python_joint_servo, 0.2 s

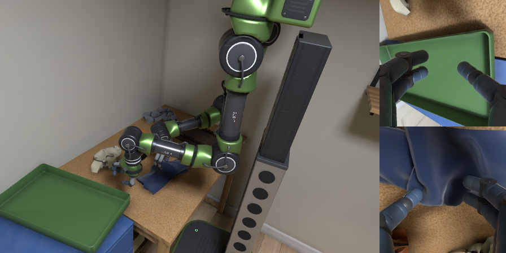R joints -48 9 73 -25 -113 -36, 368 32 83, 5 1 -100, 13 99 2, 50, tips 0 -34 145, 12 33 146, -12 33 146. L joints 18 -11 110 -4 -105 -34, 437 298 172, 52 -15 -84, -81 22 -54, 36, tips 0 27 145, 12 -26 146, -12 -26 147. Torso joints 816. Base. Camera -34 956 939, 25 -81 -52, -92 -37 13
right.servo_j([-0.843, 0.154, 1.275, -0.428, -1.965, -0.635])
right.gripper.move(0.050)
right.move_thumb(0.000, -0.034, 0.145)
right.move_index(0.012, 0.033, 0.146)
right.move_middle(-0.012, 0.033, 0.146)
left.servo_j([0.306, -0.190, 1.917, -0.068, -1.831, -0.587])
left.gripper.move(0.036)
left.move_thumb(0.000, 0.027, 0.145)
left.move_index(0.012, -0.026, 0.146)
left.move_middle(-0.012, -0.026, 0.147)
torso.move(0.816)
base.move(0.000, 0.000, 0.000)

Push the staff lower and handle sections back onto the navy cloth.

right.servo_j([-0.856, 0.116, 1.367, -0.451, -1.980, -0.622])
left.move_middle(-0.012, -0.026, 0.146)
